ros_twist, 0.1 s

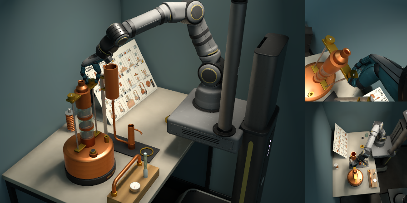R 411 346 1128, 0 0 -100, 97 24 0, 20, tips 12 23 104, 18 56 105, 3 56 104. Base. Camera -402 1390 1841, 40 -75 -53, -88 -47 0

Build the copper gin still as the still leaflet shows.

twist: {linear: {x: -0.021, y: 0.000, z: 0.000}, angular: {x: 0.00, y: 0.00, z: -0.70}}
gripper: {position: 0.006}
thumb: {thumb_x: 0.000, thumb_y: 0.000, thumb_z: 0.000}
index: {index_x: 0.000, index_y: 0.000, index_z: 0.000}
middle: {middle_x: 0.000, middle_y: 0.000, middle_z: 0.000}
cmd_vel: {linear: {x: 0.000, y: 0.000}, angular: {z: 0.00}}
